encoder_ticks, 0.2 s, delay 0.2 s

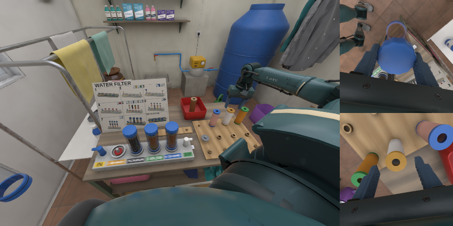R joints 99 98 -104 83 -90 84 -150, 312 -634 160, 1 0 -100, 71 71 1, 62. L joints 124 52 -98 109 -64 101 151, 392 224 378, 0 0 -100, 100 6 0, 57. Torso joints 471. Base. Head -35 42. Camera 98 -47 566, 61 -42 -67, -57 -82 0
3175,3164,859,2992,1021,3002,340,62,3464,2642,928,3288,1323,3198,3766,57,471,0,0,2048,1655,2526

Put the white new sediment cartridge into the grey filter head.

3117,3142,799,2967,1053,2887,332,62,3464,2642,929,3288,1323,3199,3766,47,471,0,0,2048,1655,2526
